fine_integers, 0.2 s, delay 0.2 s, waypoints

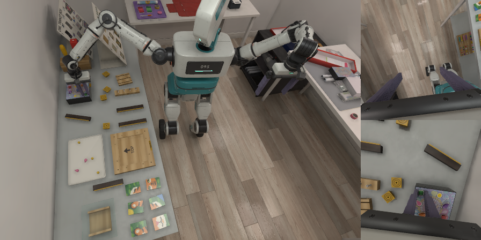R 72 -714 69, 0 0 -100, 16 -99 0, 22. L 379 276 425, 0 0 -100, 0 -100 0, 128. Base. Camera 925 -304 1121, -50 15 -85, 11 99 10
7167,-71444,6943,31303,2577,47,2187,37859,27566,42493,-31412,31,4,12800,0,0,0

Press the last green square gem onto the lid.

7167,-71444,7943,31299,2577,42,2162,37840,27511,42454,-31412,31,4,12800,-4,0,0
